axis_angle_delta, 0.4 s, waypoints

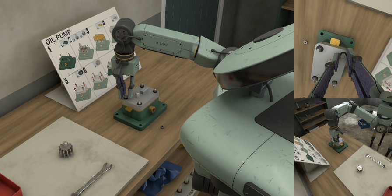R 703 -74 110, 0 0 -100, 88 48 0, 19. Base. Camera -154 598 848, 61 -55 -57, -67 -75 1

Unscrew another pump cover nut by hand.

position: 0.0 0.0 0.0; rotation: 0.01 -0.01 -1.00 52.1
base: 0.0 0.0 0.0
